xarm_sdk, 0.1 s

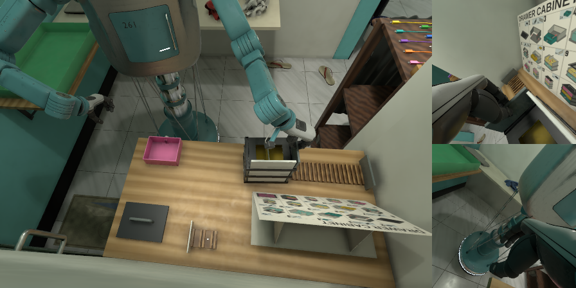R 275 -244 164, 0 0 -100, -90 44 0, 48, tips 15 15 124, 21 78 125, 4 78 125. L 576 440 207, -5 6 -100, -23 -97 -5, 2, tips 15 -38 124, 20 -55 126, 4 -55 125. Base. Camera 888 158 878, -48 3 -88, 16 99 -6
right.set_servo_cartesian([275.5, -243.6, 164.0, -179.9, -0.2, -116.3])
right.set_gripper_position(421)
right.move_thumb(14.9, 15.3, 124.4)
right.move_index(21.4, 77.9, 125.2)
right.move_middle(3.7, 77.9, 125.3)
left.set_servo_cartesian([576.2, 440.5, 207.5, -177.2, 3.4, -13.4])
left.set_gripper_position(16)
left.move_thumb(15.1, -38.3, 124.1)
left.move_index(20.3, -55.1, 125.6)
left.move_middle(4.2, -55.0, 125.5)
base.move(0.0, 0.0, 0.0)

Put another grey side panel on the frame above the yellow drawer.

right.set_servo_cartesian([275.6, -243.9, 164.3, -179.9, -0.2, -116.3])
right.set_gripper_position(423)
right.move_thumb(14.9, 15.4, 124.4)
right.move_index(21.3, 77.4, 125.5)
right.move_middle(3.7, 77.5, 125.3)
left.set_servo_cartesian([578.4, 439.7, 205.4, -177.2, 2.8, -13.4])
left.set_gripper_position(0)
left.move_thumb(16.0, -52.8, 119.0)
left.move_index(19.9, -44.5, 120.6)
left.move_middle(4.0, -49.0, 122.4)
